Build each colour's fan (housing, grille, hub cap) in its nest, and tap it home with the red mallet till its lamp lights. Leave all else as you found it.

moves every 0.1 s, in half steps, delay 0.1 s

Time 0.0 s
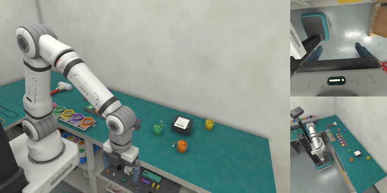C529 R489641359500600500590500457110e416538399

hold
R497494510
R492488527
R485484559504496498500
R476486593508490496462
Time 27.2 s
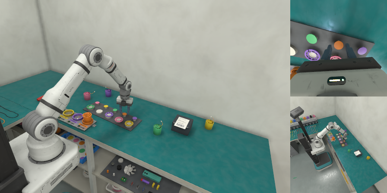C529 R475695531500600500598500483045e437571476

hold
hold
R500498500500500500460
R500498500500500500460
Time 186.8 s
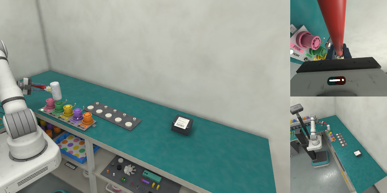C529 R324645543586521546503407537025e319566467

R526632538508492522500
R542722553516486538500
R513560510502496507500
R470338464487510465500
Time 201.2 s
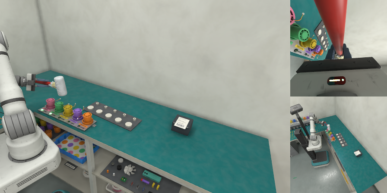C529 R344642533590520539505408538025e328559464

R547722547519488537500
R515560509502498507500
R467344467483510464500
R459342455484510465500
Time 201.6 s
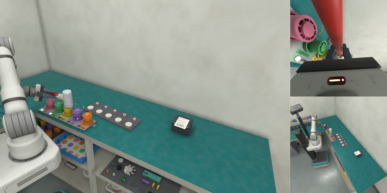C529 R347660539586527543513407534026e327562468

R483480477
R498548509
R500524503
hold
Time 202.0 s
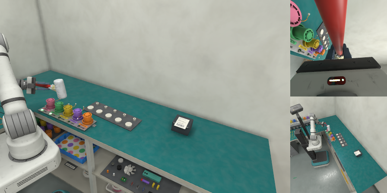C529 R344651535590520539504408538025e325564468

hold
hold
hold
R502456501498502496500
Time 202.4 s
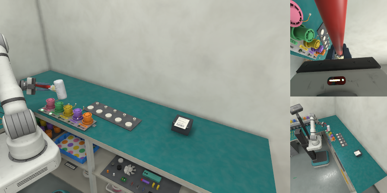C529 R344651534590520539504408538025e325564468

R504424505
R503436502
R505498504502500501500
R523638526511494521500
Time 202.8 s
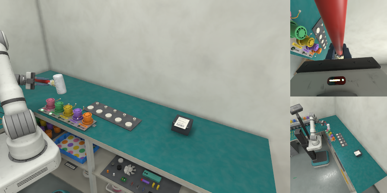C529 R344641534590520538504408539025e329558464

R542724537519490537500
R515564509504498508500
R472342471484508465500
R461340459483510467500
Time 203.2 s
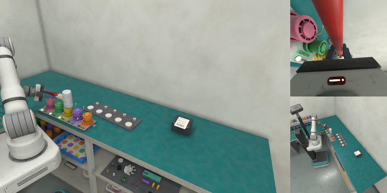C529 R349666539586528543515407532026e326568474

R483480479
R498550509
R502524504
hold
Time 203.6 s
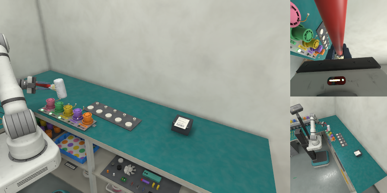C529 R344651535591520537504408539025e325564469

R500498497
hold
hold
hold
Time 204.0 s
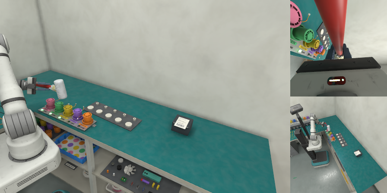C529 R344651535591520537504408539025e325564469

hold
R501498498
hold
hold
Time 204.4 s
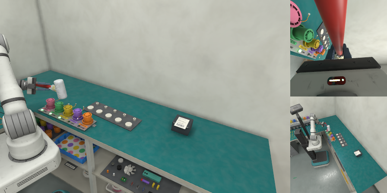C529 R344651534591520537504408539025e325564469

hold
R524506496500500500500
R550518491504502505500
R577528486505504509500
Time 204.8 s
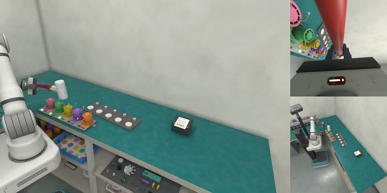C529 R347652534590521538505408538025e326564469

R587532486507504511500
R585534485507504511500
R575534485505504509500
R551534489502502507500
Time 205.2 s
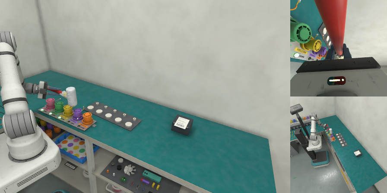C529 R364659531589528537516407532025e334561471

R529532495
R512530497500502500500
R505528496502502501500
R502516497
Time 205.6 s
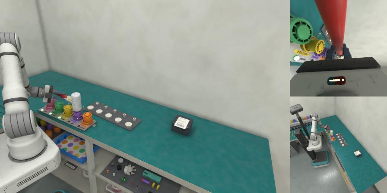C529 R370667530588531537520407530025e336563475

hold
hold
hold
R491448493496502492500
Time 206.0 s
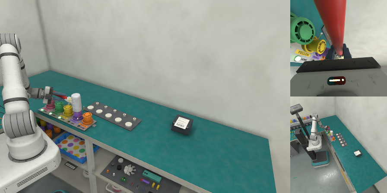C529 R370668530588530537519407530025e336564476

R481396488491504483500
R475360483487506475500
R475370483487506475500
R483418492491504483500
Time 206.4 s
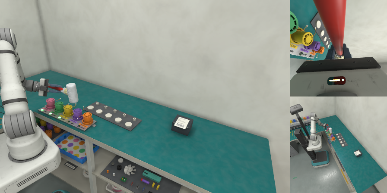C529 R366647527592522532509407536025e337557467

R498490499498500496500
R527628521514492521500
R546726535523488538500
R519586512506496512500
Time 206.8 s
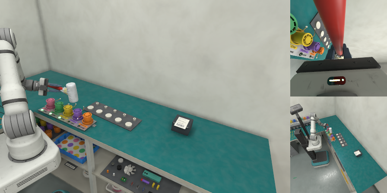C529 R369664531588530537519406529025e337562474

R473352476482508468500
R455294463481510465500
R480406480
R518594522507496513500
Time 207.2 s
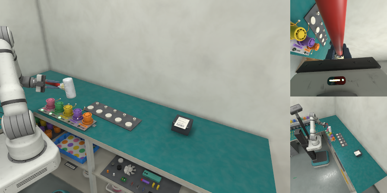C529 R365641526593519531506408538025e338553463

R546728538522488537500
R527626514510494520500
R479390481486506476500
R457290464480510464500
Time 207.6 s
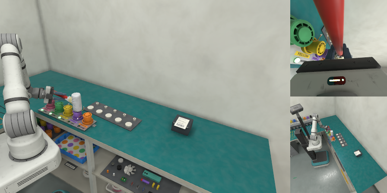C529 R368656530590526535514407534025e337559470

R475374470488508476500
R512558514505498506500
R542714540520488533500
R534664521515492527500
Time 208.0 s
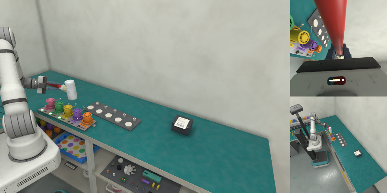C529 R367652529591524534512407534025e338555465

R490440487489504484500
R459296465478510463500
R470348467484508472500
R504516505502500501500
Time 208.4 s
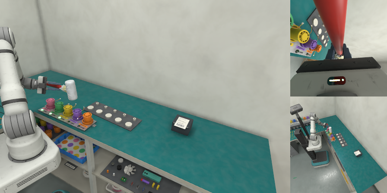C529 R365642526593520531507408538025e338555465

R539686538518490529500
R539692528520492530500
R499490494496502495500
R463308469479510461500
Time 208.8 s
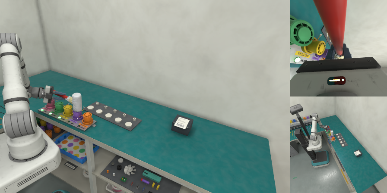C529 R369663531589528536516407532026e336561473

R466326466483508469500
R496478495496500495500
R531656532514492524500
R542714530522490534500
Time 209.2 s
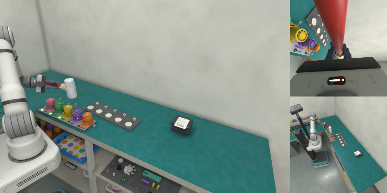C529 R366647528592522533510407536025e338554464

R509538502500500503500
R467324474480510464500
R461306465482510468500
R487438485494502488500
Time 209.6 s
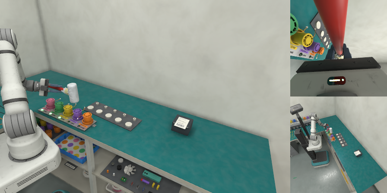C529 R366644527593520532508407537025e337557468

R525624527511494519500
R546726535522490537500
R518584509506498512500
R472352478483508469500
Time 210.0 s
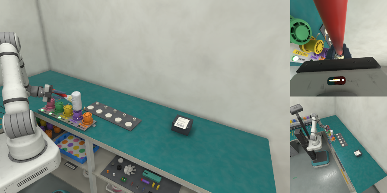C529 R370667531588529537518407531026e336564476

R459296465481510465500
R478396476
R498484503
R502498504498500496500
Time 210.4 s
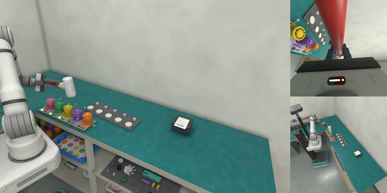C529 R365641527593519531506408538025e338553463

hold
hold
hold
hold
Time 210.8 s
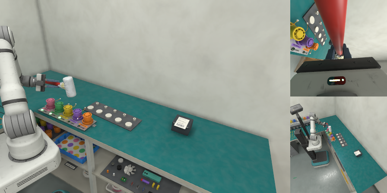C529 R365641527593519531506408538025e338553463

R525630520514494521500
R544736534522490540500
R522602514505496514500
R474352478482508468500
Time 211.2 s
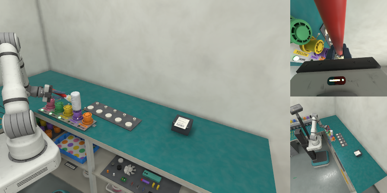C529 R370667532588529537517407532025e336564476

R461294462481510465500
R480396480
hold
hold
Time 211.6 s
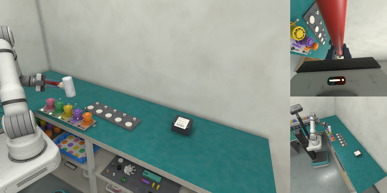C529 R365641528593519531506408538025e338553463

hold
R498498499
hold
R499498502
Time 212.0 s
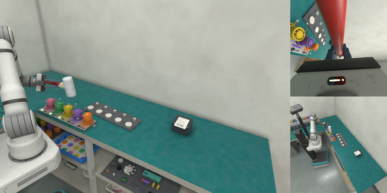C529 R365641527593519531506408538025e338553463

hold
hold
hold
hold
R525630520513492523500
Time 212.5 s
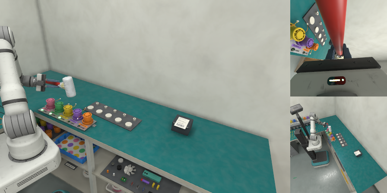C529 R365641527593519531506408538025e338553463

R546736535524486541500
R520602510506494515500
R469354471480508470500
R454296455481510465500
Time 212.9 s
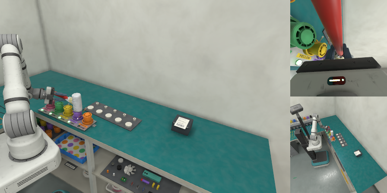C529 R370668532588529538518407531025e336564476

R478398473
R499486504
hold
hold
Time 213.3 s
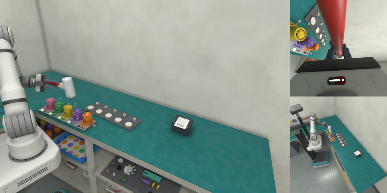C529 R364642527593520532506408538025e338553462

hold
R524516498500502500500
R550534491504502505500
R573552488505502509500
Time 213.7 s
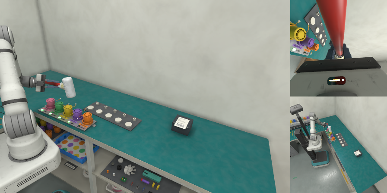C529 R366642526593520532507408537025e339553463

R583560488505502509500
R584564486507502511500
R578564487507502511500
R557556488504502508500
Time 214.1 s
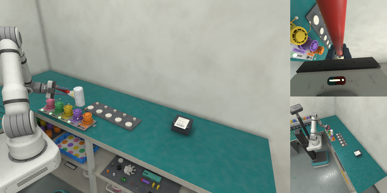C529 R382655524591527533516407532025e345554468

R535546491
R516538495500500500500
R508532496502500501500
R502518497
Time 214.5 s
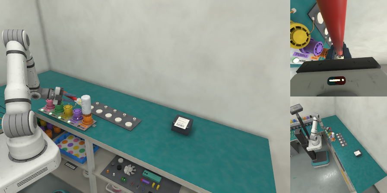C529 R391665523589531533522407529025e348558475

hold
R500504500
hold
hold
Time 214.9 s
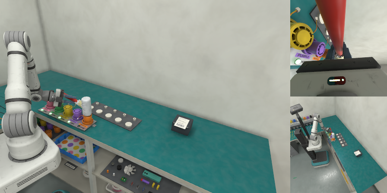C529 R391668522589530533521407529025e347560477

R489448491495504494500
R476396482489506484500
R468362476487506477500
R470374477486506476500
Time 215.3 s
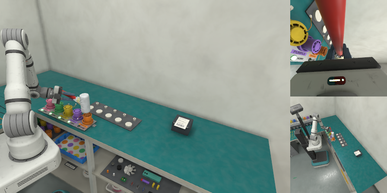C529 R389658521591528530518407532025e347555470

R483418487489504484500
R498484499498500496500
R526604522512492514500
R551710545523486533500
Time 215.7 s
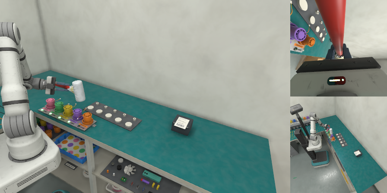C529 R385642518594521526511408537025e348548460

R539652528
R490448487491504488500
R447300457477514467500
R455330460480512470500
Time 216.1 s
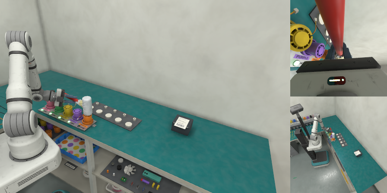C529 R388656521591526531516407532025e348551465

R490452490493504489500
R528600526512492514500
R551706542524486534500
R536650525513492523500
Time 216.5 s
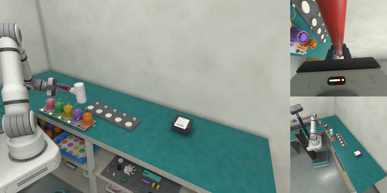C529 R388655521591527531516406531025e348557473

R489450489490506487500
R450302456477514467500
R459328458482510471500
R489452491493502489500
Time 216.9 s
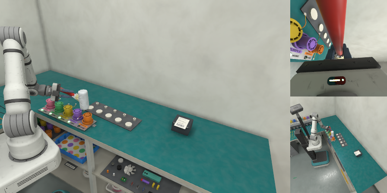C529 R385644518594522527511407536025e348549460

R526602528512492514500
R551708542523486533500
R537648524
R490450487490506487500
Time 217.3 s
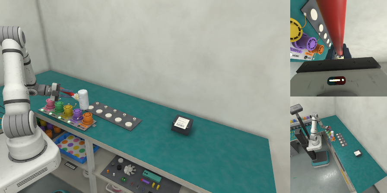C529 R390662522589529534520406529025e348557473

R449300458478514466500
R458328460482512471500
R489452491493502489500
R529602528512492514500
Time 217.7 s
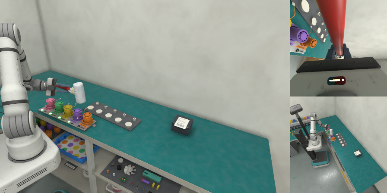C529 R384642517594521526510408537025e348549460

R551708542523486533500
R536650525
R489450489490506487500
R450302456477514467500
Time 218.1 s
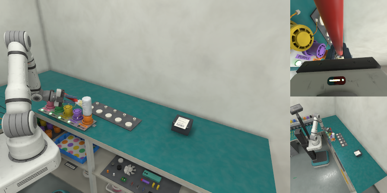C529 R391668523589530534520407529026e347558473

R458328460482512471500
R489450491493502489500
R528600526511492516500
R552708540523486533500
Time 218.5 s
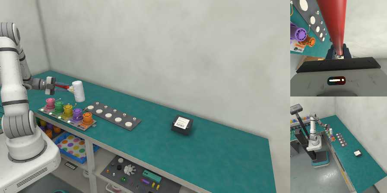C529 R385643518594521527510408537025e348549460

R537650524
R489450489490506487500
R449302458479514468500
R458328460482512471500
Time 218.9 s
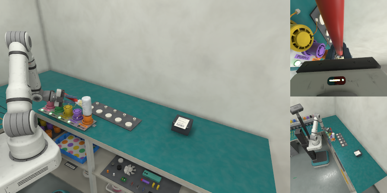C529 R388656521592526530516407532025e348552465

R489452491493502489500
R529602528510492513500
R554706542523486533500
R536648525
